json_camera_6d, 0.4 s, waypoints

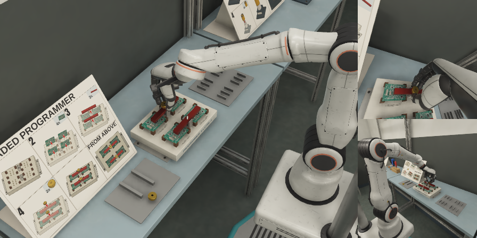R -48 -56 1494, -2 68 73, -46 -65 60, 19, tips 17 44 176, 34 84 178, 8 85 178, -14 61 79, -31 59 72. Base. Camera 1121, 0 -70 -71
{"arm": {"position": [-0.048, -0.056, 1.494], "rotation": [-0.885, 0.330, -0.328, -0.465, -0.651, 0.601], "gripper": 0.019, "thumb": [0.017, 0.044, 0.176], "index": [0.034, 0.084, 0.178], "middle": [0.008, 0.085, 0.178], "ring": [-0.014, 0.061, 0.079], "little": [-0.031, 0.059, 0.072]}, "base": [0.000, 0.000, 0.000]}

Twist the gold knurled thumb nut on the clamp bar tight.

{"arm": {"position": [-0.048, -0.056, 1.495], "rotation": [-0.888, 0.327, -0.324, -0.460, -0.652, 0.603], "gripper": 0.037, "thumb": [0.020, 0.036, 0.176], "index": [0.034, 0.096, 0.177], "middle": [0.008, 0.096, 0.178], "ring": [-0.014, 0.059, 0.084], "little": [-0.031, 0.057, 0.076]}, "base": [0.000, 0.000, 0.000]}
